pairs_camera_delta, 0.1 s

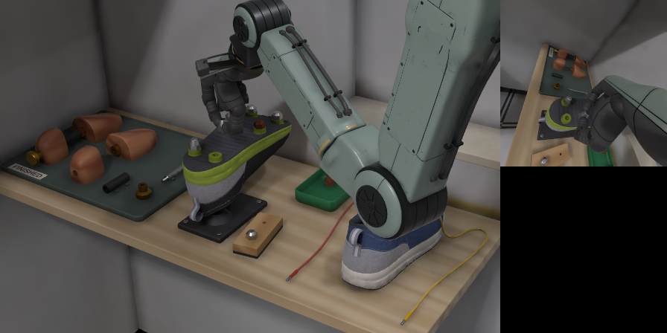R -44 -64 1446, 4 87 49, -43 -42 79, 5, tips 22 38 128, 25 71 131, 8 54 75, -14 51 67. Camera 1647, -4 -87 -49

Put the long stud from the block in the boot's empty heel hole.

position x=+0 y=+0 z=+0 rotation rx=+0.0 ry=+0.0 rz=+0.0 grip=-5 thumb thumb_x=+0 thumb_y=+5 thumb_z=-1 index index_x=+1 index_y=-6 index_z=-3 middle middle_x=+0 middle_y=+0 middle_z=+1 ring ring_x=+0 ring_y=+0 ring_z=+0
